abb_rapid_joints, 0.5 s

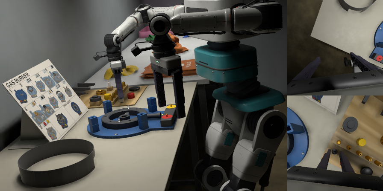R joints 97 64 -111 107 -91 74 52, 432 -329 48, 1 2 -100, -17 -99 -2, 38. L joints 113 69 -107 96 -82 93 -151, 449 410 177, 0 0 -100, 5 -100 0, 128. Torso joints 347. Base. Camera 867 1586 587, -26 -92 -28, -94 31 -14
T_ROB_R: MoveAbsJ [97.0,64.3,-110.6,106.7,-90.8,74.5,51.5], vmax, fine, tool0;
T_ROB_R: g_MoveTo 37.7;
T_ROB_L: MoveAbsJ [112.7,69.0,-107.1,95.9,-81.5,93.2,-151.0], vmax, fine, tool0;
T_ROB_L: g_MoveTo 128.0;
Set_torso [347.0];
Set_base [0.0,0.0,0.0];

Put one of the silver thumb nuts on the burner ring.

T_ROB_R: MoveAbsJ [94.1,62.6,-111.3,105.0,-92.3,72.1,51.9], vmax, fine, tool0;
T_ROB_R: g_MoveTo 0.0;
Set_base [0.0,-0.1,0.0];
